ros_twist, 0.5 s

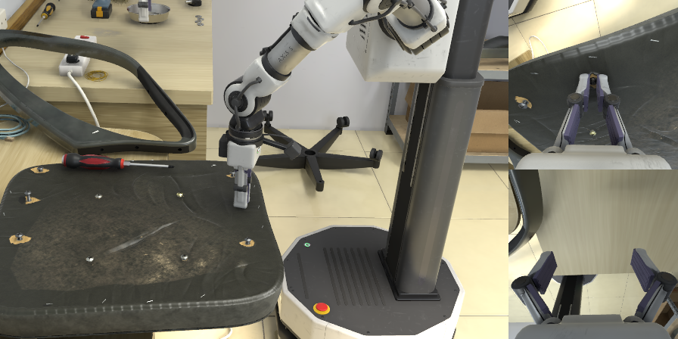R 679 -248 239, 0 0 -100, 0 -100 0, 96. L 437 465 91, 0 0 -100, 28 96 0, 9. Camera 516 1561 767, -8 -87 -49, -100 6 5

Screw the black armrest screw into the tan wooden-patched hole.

right_twist: {linear: {x: 0.000, y: 0.000, z: 0.000}, angular: {x: 0.00, y: 0.00, z: 0.00}}
right_gripper: {position: 0.096}
left_twist: {linear: {x: -0.001, y: 0.000, z: 0.005}, angular: {x: 0.00, y: 0.01, z: 1.73}}
left_gripper: {position: 0.020}
